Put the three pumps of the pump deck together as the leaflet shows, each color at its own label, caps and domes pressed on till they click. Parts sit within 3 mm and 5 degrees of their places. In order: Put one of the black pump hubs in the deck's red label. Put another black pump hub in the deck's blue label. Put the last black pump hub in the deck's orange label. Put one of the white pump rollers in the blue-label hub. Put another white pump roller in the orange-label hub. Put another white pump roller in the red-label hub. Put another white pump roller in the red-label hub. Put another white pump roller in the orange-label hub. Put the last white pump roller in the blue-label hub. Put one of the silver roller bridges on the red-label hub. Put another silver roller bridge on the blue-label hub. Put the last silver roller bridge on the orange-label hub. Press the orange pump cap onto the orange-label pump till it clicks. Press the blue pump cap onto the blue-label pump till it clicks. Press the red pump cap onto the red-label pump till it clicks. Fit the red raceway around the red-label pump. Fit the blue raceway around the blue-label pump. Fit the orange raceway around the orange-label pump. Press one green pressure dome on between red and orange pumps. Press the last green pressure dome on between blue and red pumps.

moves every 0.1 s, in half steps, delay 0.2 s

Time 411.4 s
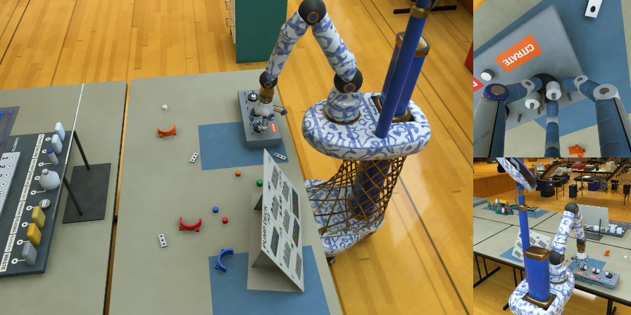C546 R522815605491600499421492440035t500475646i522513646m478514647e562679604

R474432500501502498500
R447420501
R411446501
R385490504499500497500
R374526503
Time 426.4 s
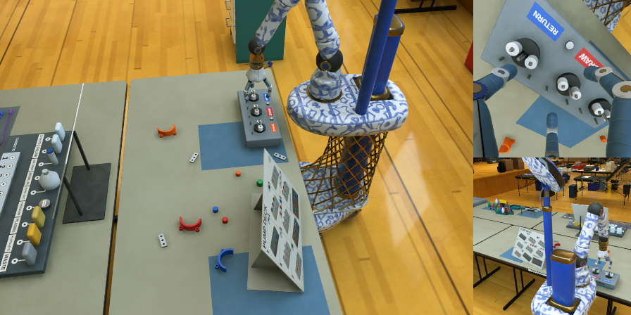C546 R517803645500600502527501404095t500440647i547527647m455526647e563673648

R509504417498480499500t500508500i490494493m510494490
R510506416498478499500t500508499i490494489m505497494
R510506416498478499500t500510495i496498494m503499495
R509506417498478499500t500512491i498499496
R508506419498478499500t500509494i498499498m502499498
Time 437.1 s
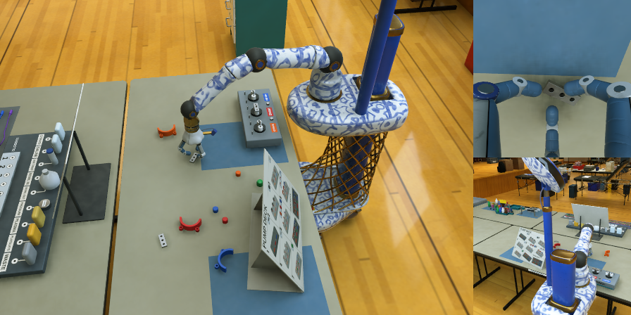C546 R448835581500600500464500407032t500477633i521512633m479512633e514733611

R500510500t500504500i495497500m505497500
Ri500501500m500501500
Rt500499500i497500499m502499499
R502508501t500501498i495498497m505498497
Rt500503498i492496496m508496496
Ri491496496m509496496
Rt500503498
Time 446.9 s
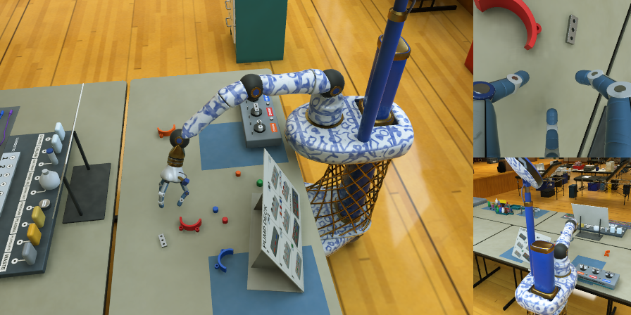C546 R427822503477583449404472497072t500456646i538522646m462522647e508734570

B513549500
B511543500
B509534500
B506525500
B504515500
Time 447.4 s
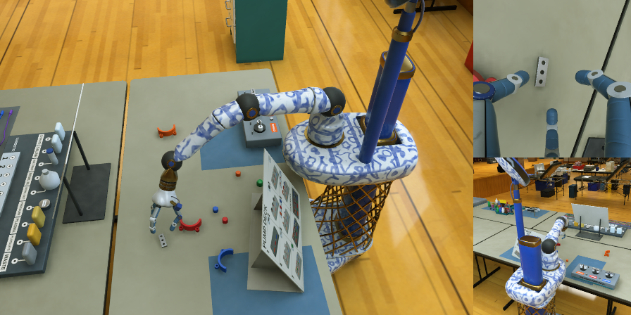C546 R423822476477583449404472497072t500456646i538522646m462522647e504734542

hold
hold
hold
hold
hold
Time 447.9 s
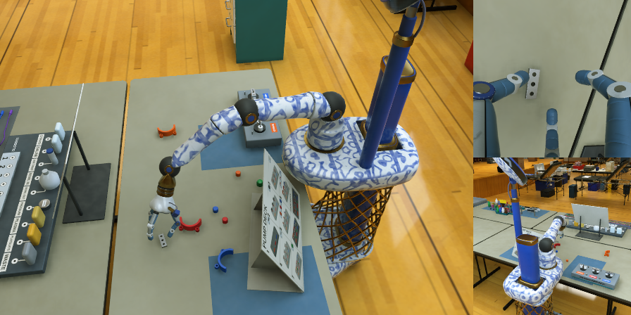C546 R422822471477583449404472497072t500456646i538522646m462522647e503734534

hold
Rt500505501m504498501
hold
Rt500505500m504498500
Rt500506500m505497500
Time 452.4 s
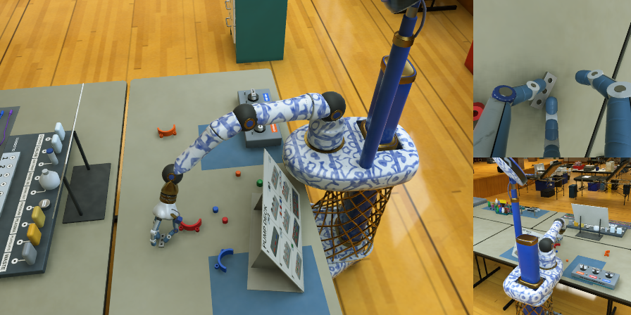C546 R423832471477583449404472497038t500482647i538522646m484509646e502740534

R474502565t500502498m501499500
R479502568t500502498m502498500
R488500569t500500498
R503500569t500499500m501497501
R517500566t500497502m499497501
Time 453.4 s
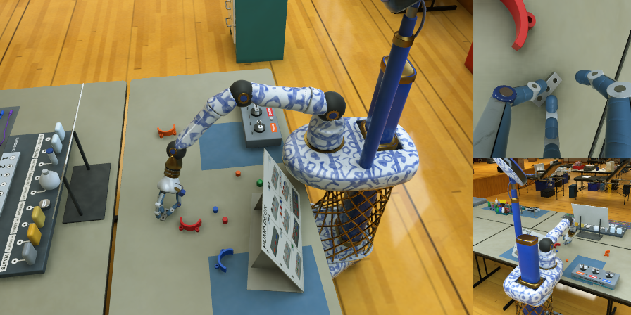C546 R425832503477583449404472497036t500483647i538522646m485508647e500731556

R544502528t500499499
R527500518t500500498m500501500
Rt500501499m503499501
hold
R500498500t500501500
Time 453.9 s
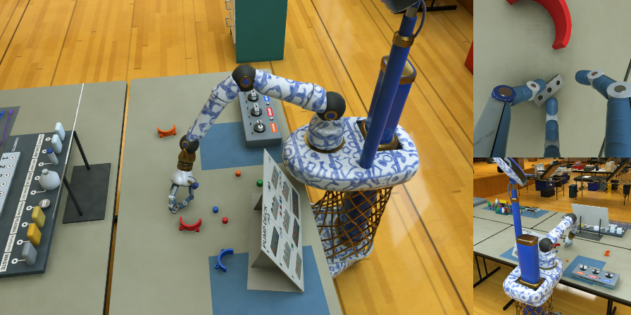C546 R436832510477583449404472497039t500482647i538522646m483510646e502722567

hold
R500498500
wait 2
Rt500494500m496502499
hold
Rt500494500m496502500
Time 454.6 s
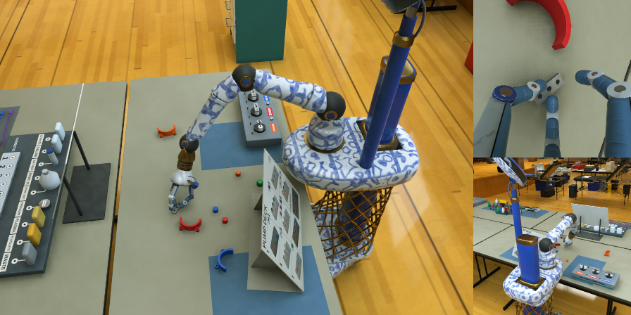C546 R436831510478583449404472497038t500481647i538522646m485509647e502722566

Rm495502501
hold
hold
Rm499501500
hold
hold
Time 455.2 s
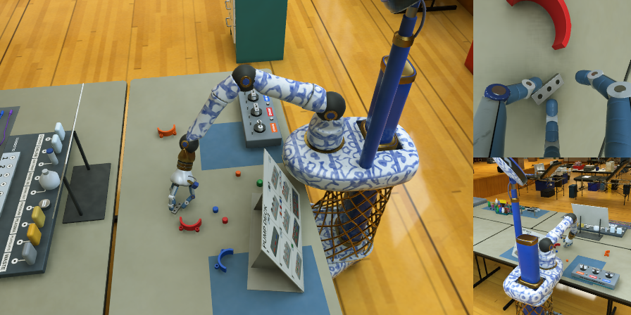C546 R436831510478583449404472497046t500475647i538522646m479512647e502722566

R500494500t500486494i495497494m488507494
R500486500
R500478500i496498494
R500476500502498501500t500499495i496498494m497502495
R502484501505488503500t500503497i499500500m499501500
R502496501510478507500t500503500i496498500m504498500
R501502503519464510500t500500499i499500498m501499497
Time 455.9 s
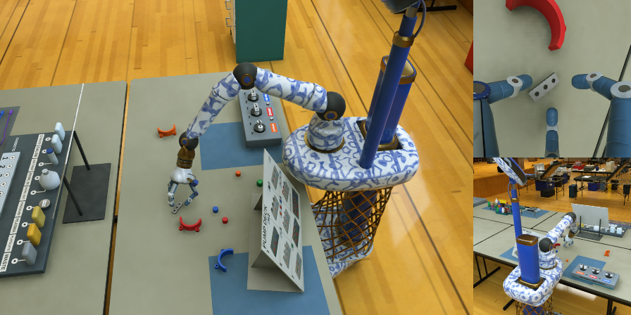C546 R436828510478583449404472496058t500463640i532518639m468518640e504719566

R501502503528454511500t500500501i499499499m501499499
R502502501532446509500t500502500i496497498m504498498
R502502501536444507500t500500498i501500499m500500498
R502502501540446505500t500501499i499499499m501499499
R503502499541448503500t500499498i502502499m498501498
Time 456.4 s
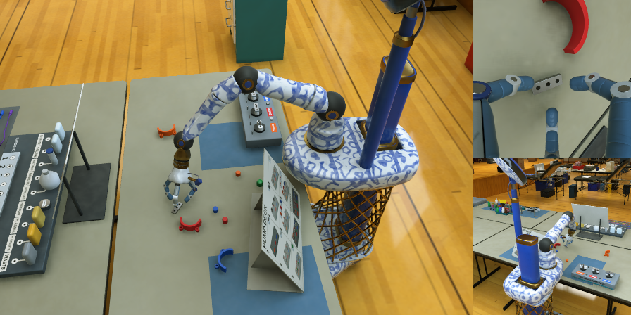C546 R436828511487590459414469459052t500465639i529517637m471517638e504719558

R503504499540450500500
R502504501540454497500m499501500
R503504502534464496500m499501500
R503504502524476496500
R502502501513488499500
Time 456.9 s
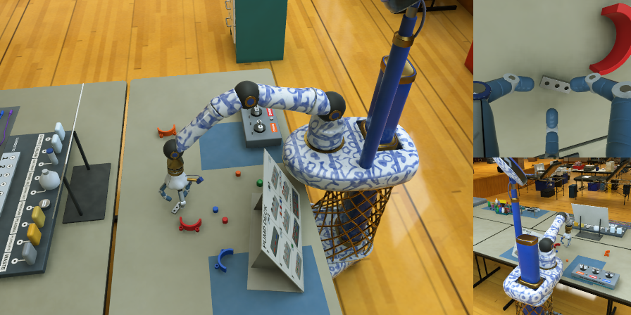C546 R437828512499600492448492415053t500465636i530518636m470517636e504725540

R500500500
hold
hold
R498520499t500502498i498498497m503498497
R498538499t500509497i493495497m507496497
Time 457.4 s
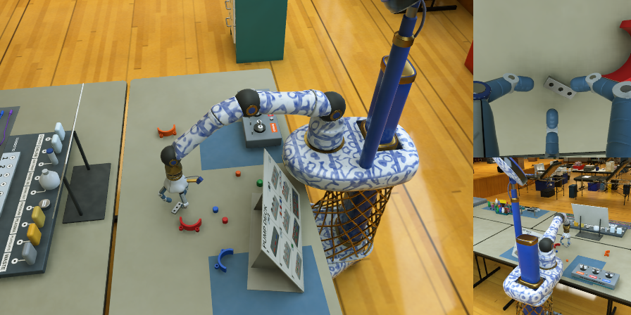C546 R437829513500600500455500411054t500465636i530518636m470518636e504727538

R497542501t500512497i490494497m510494497
R497530501i491495499m509495499
R500520500i490495499m510494499
R500514500t500502500i491495500m509495500
Rt500505500i496497500m504497500
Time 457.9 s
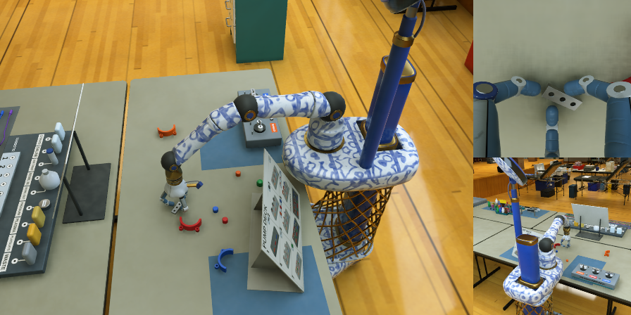C546 R436836513500600500455500411033t500476633i521512633m479512633e503733537

Rt500506500i501501500m499501500
Rt500503500
Rt500499499i496498498m504498498
Rt500499499i493496497m507496497
Rt500502499i490494496m509495496
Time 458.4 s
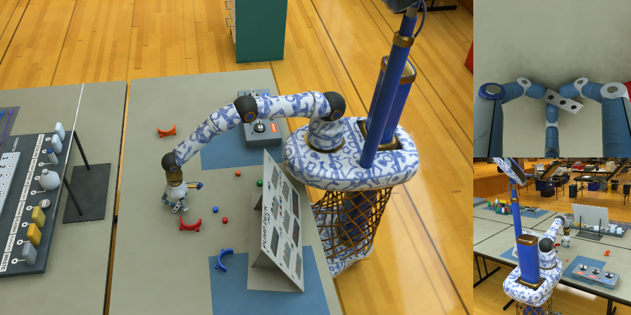C546 R436837513500600500455500411022t500482632i517510632m483510632e502733537

Rt500503499i491496496
R503502502m509497496
R507484507501498498500
R515462517501496498500
R538452544500492500500i491497495
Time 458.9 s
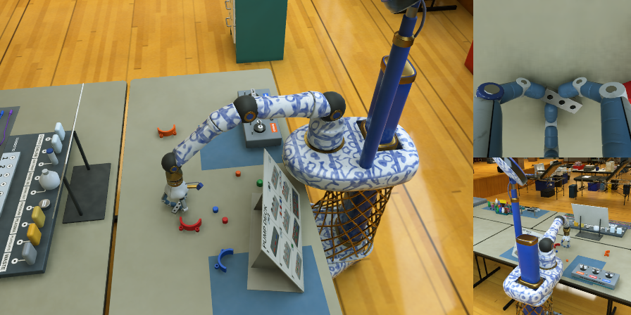C546 R437837513500600500455500411021t500481632i516508632m483508632e503733537

R562456574500488500500
R578466592500486500500i490497495m510498495
R586472599501486498500
R588476603501484498500
R588478603501482498500
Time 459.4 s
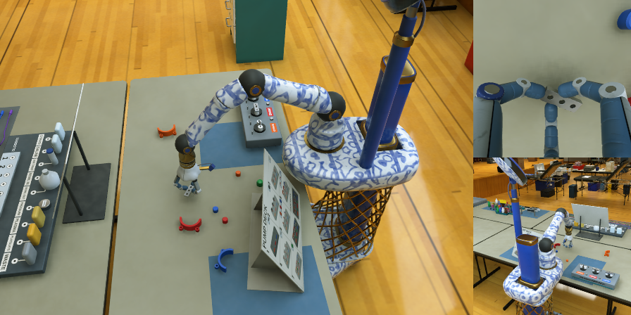C546 R453826532499600499464499407021t500481631i516508633m483508633e510708549

R588478603501482498500t500502499
R588476603501482498500i490498494
R587476605501480498500
R586478602501480498500
R586478602502480497500
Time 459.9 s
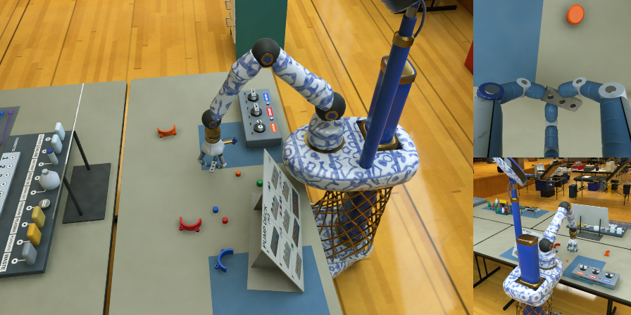C546 R475820559499600499481499402021t500482631i516508633m483508633e523691566

R586478602502482497500
R585478604501482498500
R587478605501482498500t500501499
R588478603501484498500
R586478602501484498500e567476537
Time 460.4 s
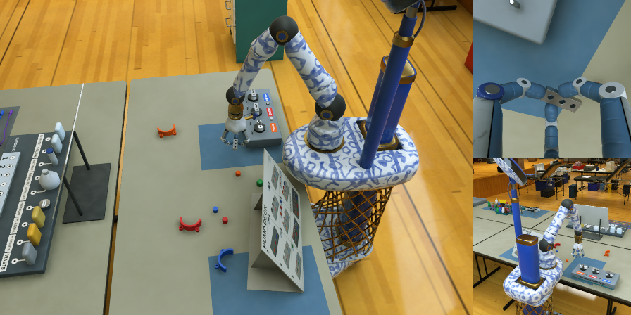C546 R496815583499600499496499400021t500482631i516508633m483508633e535683578

R583478600501486498500t500501500
R578480592501488498500
R561488571501492498500
R540496548501494498500
R518500524
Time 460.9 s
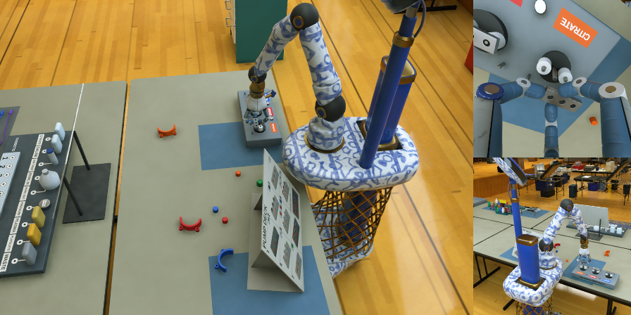C546 R519810609499600499509499400021t500481632i516508633m483508633e555677590

hold
R500500500i489499494
hold
hold
R496502499493502500500m511498494
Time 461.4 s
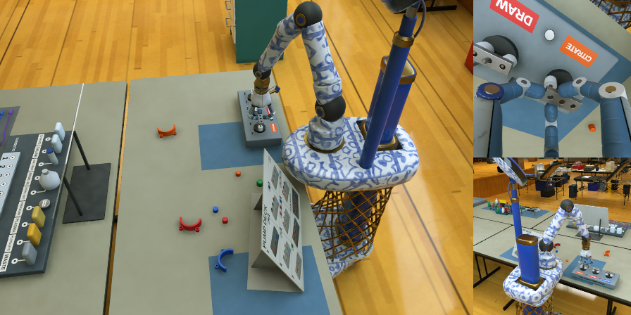C546 R521810612500600500511500401021t500481632i516508633m483508633e557677592

R492506497484502502500
R494512498
R498514499
R499516497
R500518500
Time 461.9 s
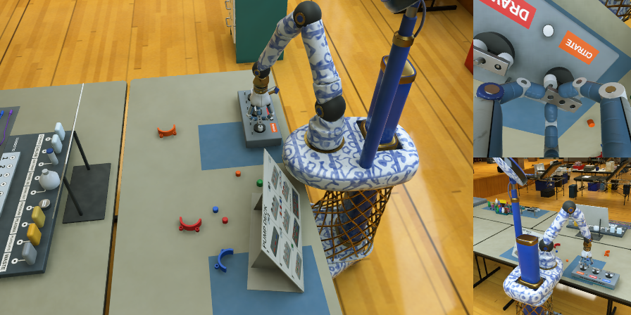C546 R520812612500600493510493401021t500481632i516508633m483508633e556679596

R500518500m511499494
R500516500498498499500t500501500
R500510500
R500504500500498500500
Rt500500501
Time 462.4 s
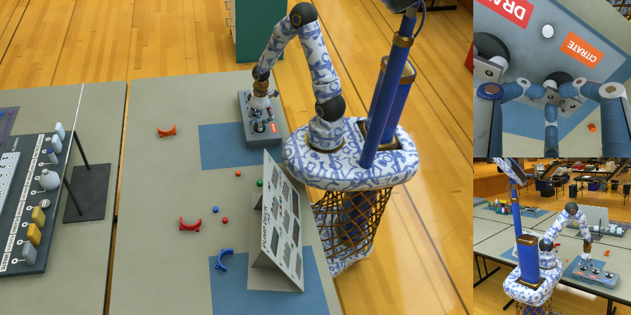C546 R520816612500600492511492401021t500481632i516508633m483508633e554681599

hold
hold
Rt500501499m511498494
Ri494499497m506499498
R498500499t500500499i499500500m501500500
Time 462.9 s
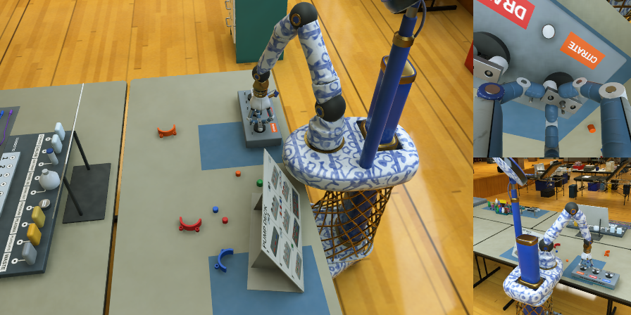C546 R520816612500600492511492401021t500481633i516508632m485508631e554681599

Rt500499500i501500500m499501500
Rt500498500i501501500m499501500
Rt500497501i502502500m498501500
Rt500497500i502502500m498502500
Rt500493500i507505500m493504500
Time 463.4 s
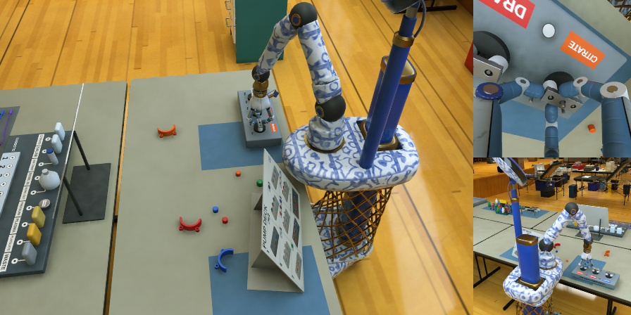C546 R520816612500600492511492401024t500479632i517509632m483509632e554681599

Rm494504500
R498490499t500498500i503502500m497502500
R497470493t500495500i505503500m495504500
R490464472502500501500t500494501i505503501m495504501
R476476439503500499500
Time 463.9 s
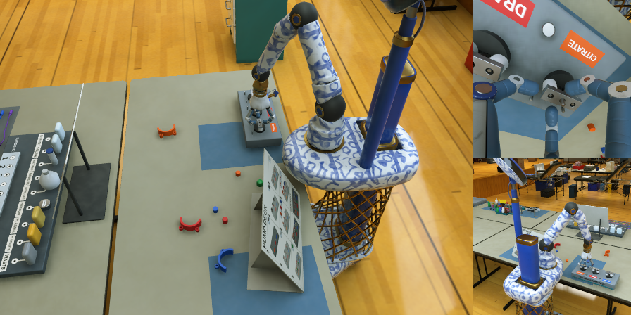C546 R520815611500600492511492401038t500473632i524513633m477513632e554681599

R460496407503500499500t500498501m497502501
R453514393503500499500
R455526387503500499500m499500501
R455530387503500499500
R455528387503500499500
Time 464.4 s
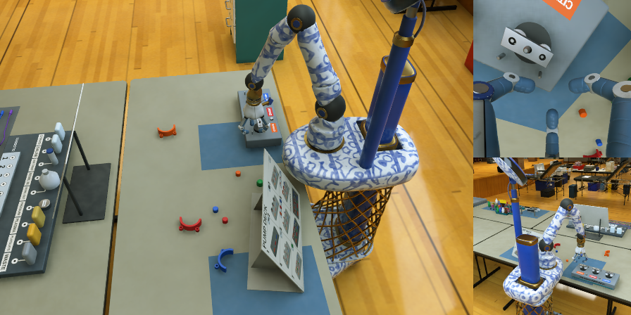C546 R510813588500600496511496401050t500467634i528516633m471517633e547678585

R454528388502500501500
R455528389503500502500
R456528392
R465528410502500501500
R478534445
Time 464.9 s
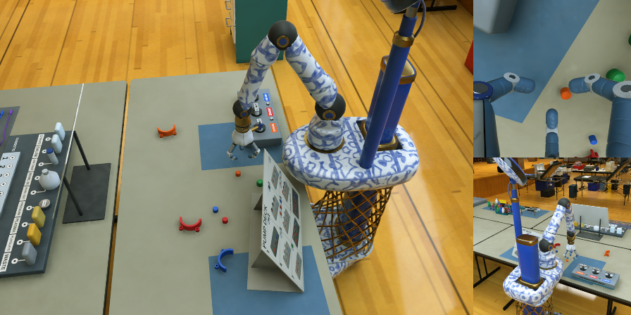C546 R500820562500600499511499401050t500467634i528516633m471516634e534683570

R490530475
R495516492
hold
hold
R503518502t500502499i498499499m502499499
